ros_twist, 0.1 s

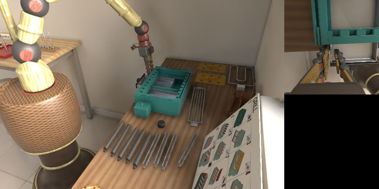R 667 9 841, 9 -10 -99, -68 -73 1, 14. Base. Camera 240 -1095 1458, 26 79 -55, 93 -35 -6

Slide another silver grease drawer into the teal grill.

twist: {linear: {x: -0.213, y: 0.011, z: 0.027}, angular: {x: 0.00, y: 0.00, z: 0.00}}
gripper: {position: 0.014}
cmd_vel: {linear: {x: 0.000, y: 0.000}, angular: {z: 0.00}}
